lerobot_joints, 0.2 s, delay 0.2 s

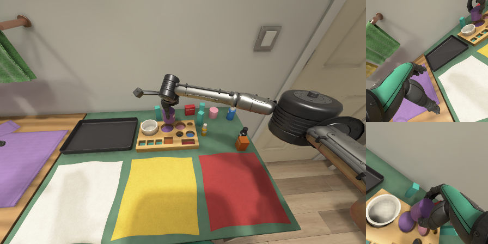R joints 89 16 -89 77 44 -69 70, 633 16 881, 6 0 -100, 100 1 6, 50, tips 15 11 124, 24 76 125, 6 77 125, -10 43 56, -22 42 51. L joints 107 125 -83 136 89 -67 11, 330 432 1009, -1 1 -100, -100 0 1, 96, tips 15 12 123, 21 -106 124, 4 -106 125, -13 -107 122, -28 -104 102. Torso joints 228. Base. Head -5 36. Camera 149 -8 1282, 71 -7 -70, -9 -100 1
{"right_j1.pos": 88.5, "right_j2.pos": 16.0, "right_j3.pos": -89.1, "right_j4.pos": 77.3, "right_j5.pos": 43.8, "right_j6.pos": -68.7, "right_j7.pos": 69.6, "right_grip.pos": 53, "right_thumb_x.pos": 15.1, "right_thumb_y.pos": 11.0, "right_thumb_z.pos": 124.4, "right_index_x.pos": 23.6, "right_index_y.pos": 75.5, "right_index_z.pos": 125.2, "right_middle_x.pos": 6.4, "right_middle_y.pos": 77.4, "right_middle_z.pos": 125.2, "right_ring_x.pos": -10.0, "right_ring_y.pos": 43.0, "right_ring_z.pos": 55.7, "right_little_x.pos": -22.0, "right_little_y.pos": 41.8, "right_little_z.pos": 50.6, "left_j1.pos": 106.7, "left_j2.pos": 125.1, "left_j3.pos": -83.0, "left_j4.pos": 135.6, "left_j5.pos": 89.1, "left_j6.pos": -67.3, "left_j7.pos": 11.5, "left_grip.pos": 100, "left_thumb_x.pos": 15.1, "left_thumb_y.pos": 12.0, "left_thumb_z.pos": 123.1, "left_index_x.pos": 21.1, "left_index_y.pos": -105.7, "left_index_z.pos": 124.2, "left_middle_x.pos": 4.0, "left_middle_y.pos": -106.2, "left_middle_z.pos": 125.3, "left_ring_x.pos": -12.5, "left_ring_y.pos": -106.9, "left_ring_z.pos": 121.5, "left_little_x.pos": -28.1, "left_little_y.pos": -104.4, "left_little_z.pos": 102.2, "t1.pos": 227.9, "forward.pos": 0.0, "left.pos": 0.0, "turn_left.pos": 0.0, "pan.pos": -5.0, "tilt.pos": 36.1}

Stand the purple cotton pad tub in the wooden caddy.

{"right_j1.pos": 88.5, "right_j2.pos": 17.4, "right_j3.pos": -90.7, "right_j4.pos": 84.5, "right_j5.pos": 42.5, "right_j6.pos": -72.0, "right_j7.pos": 74.8, "right_grip.pos": 37, "right_thumb_x.pos": 16.3, "right_thumb_y.pos": 34.2, "right_thumb_z.pos": 121.4, "right_index_x.pos": 22.5, "right_index_y.pos": 64.4, "right_index_z.pos": 123.4, "right_middle_x.pos": 6.0, "right_middle_y.pos": 65.1, "right_middle_z.pos": 122.3, "right_ring_x.pos": -10.1, "right_ring_y.pos": 43.2, "right_ring_z.pos": 55.6, "right_little_x.pos": -21.6, "right_little_y.pos": 41.8, "right_little_z.pos": 50.5, "left_j1.pos": 106.7, "left_j2.pos": 125.0, "left_j3.pos": -82.8, "left_j4.pos": 135.6, "left_j5.pos": 89.2, "left_j6.pos": -67.4, "left_j7.pos": 11.5, "left_grip.pos": 100, "left_thumb_x.pos": 15.1, "left_thumb_y.pos": 12.0, "left_thumb_z.pos": 123.1, "left_index_x.pos": 21.1, "left_index_y.pos": -105.7, "left_index_z.pos": 124.2, "left_middle_x.pos": 4.0, "left_middle_y.pos": -106.2, "left_middle_z.pos": 125.3, "left_ring_x.pos": -12.5, "left_ring_y.pos": -106.9, "left_ring_z.pos": 121.5, "left_little_x.pos": -28.1, "left_little_y.pos": -104.4, "left_little_z.pos": 102.2, "t1.pos": 227.1, "forward.pos": 0.0, "left.pos": 0.0, "turn_left.pos": 0.0, "pan.pos": -5.0, "tilt.pos": 36.0}
